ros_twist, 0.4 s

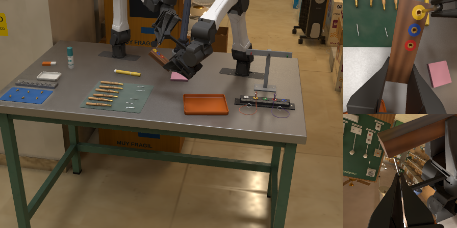R 384 31 1022, 93 31 -21, -37 78 -50, 4. L 387 62 936, -20 -70 -69, -98 9 19, 31. Camera 2029 650 1650, -83 -29 -47, -33 94 1

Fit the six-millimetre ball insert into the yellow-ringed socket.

right_twist: {linear: {x: 0.008, y: 0.000, z: -0.006}, angular: {x: 0.01, y: 0.01, z: 0.00}}
right_gripper: {position: 0.000}
left_twist: {linear: {x: 0.000, y: 0.000, z: 0.000}, angular: {x: 0.00, y: 0.00, z: 0.00}}
left_gripper: {position: 0.021}
